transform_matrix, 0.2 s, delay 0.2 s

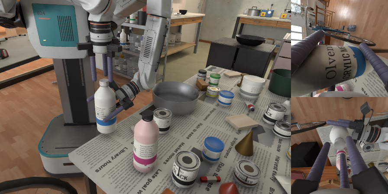R 499 251 895, 0 0 -100, -99 14 0, 50. L 498 222 741, 46 -80 -37, -60 3 -80, 107. Camera 1130 317 1157, -87 13 -48, 12 99 5
right matrix: -0.139 -0.990 0.000 0.499 -0.990 0.139 -0.003 0.251 0.003 -0.001 -1.000 0.895; gripper: 0.050
left matrix: -0.655 -0.597 0.464 0.498 -0.595 0.029 -0.803 0.222 0.466 -0.802 -0.374 0.741; gripper: 0.107

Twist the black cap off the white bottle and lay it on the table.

right matrix: -0.152 -0.988 0.000 0.499 -0.988 0.152 -0.003 0.251 0.003 0.000 -1.000 0.879
left matrix: -0.656 -0.595 0.464 0.498 -0.595 0.030 -0.803 0.222 0.464 -0.803 -0.374 0.741; gripper: 0.098
